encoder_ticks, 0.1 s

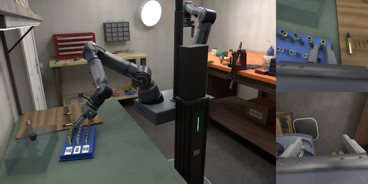R joints 50 -12 38 79 -12 106 -17, 302 -346 408, 0 0 -100, 0 -100 0, 110. L joints 53 44 -81 122 -58 -70 63, -27 646 50, 14 68 -72, 98 -20 0, 19. Torso joints 526. Base. Camera -1065 839 547, 84 -45 -31, -48 -87 -4
2622,1907,2482,2950,1907,3251,1860,110,2650,2552,1126,3439,1387,1254,2767,19,526,0,0,2048

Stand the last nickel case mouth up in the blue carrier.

2622,1906,2481,2952,1907,3249,1859,110,2610,2514,1058,3454,1324,1249,2785,59,527,0,0,2048
